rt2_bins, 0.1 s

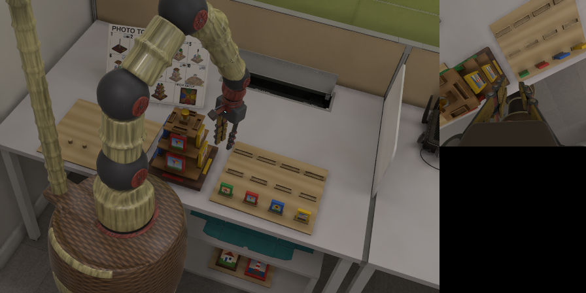R 482 -39 237, -1 1 -100, -17 -99 -1, 30. Base. Camera -556 -586 1454, 60 33 -73, 56 -82 9

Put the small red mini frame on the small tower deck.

0 128 121 123 128 128 155 198 128 128 128
